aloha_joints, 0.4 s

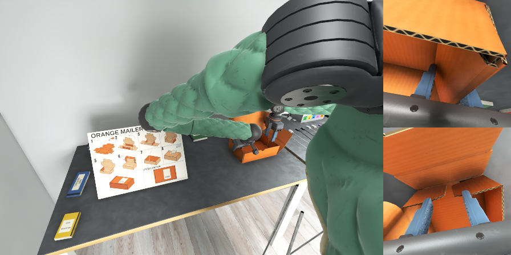R joints 62 23 -91 87 63 -77 -47, 757 16 82, 2 0 -100, -91 -42 -2, 50. L joints 46 45 -87 109 20 -79 102, 670 217 38, 45 22 -86, -44 90 0, 35. Torso joints 866. Base. Camera -222 378 700, 85 11 -51, 13 -99 1
[0.810, 0.788, -1.513, 1.899, 0.347, -1.378, 1.780, 0.32, 1.089, 0.396, -1.583, 1.510, 1.108, -1.344, -0.828, 0.45, 0.866, 0.000, 0.000, 0.000]

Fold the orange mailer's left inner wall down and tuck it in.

[0.800, 0.806, -1.511, 1.905, 0.344, -1.365, 1.776, 0.17, 1.077, 0.389, -1.590, 1.487, 1.109, -1.334, -0.840, 0.48, 0.864, 0.000, 0.000, 0.000]
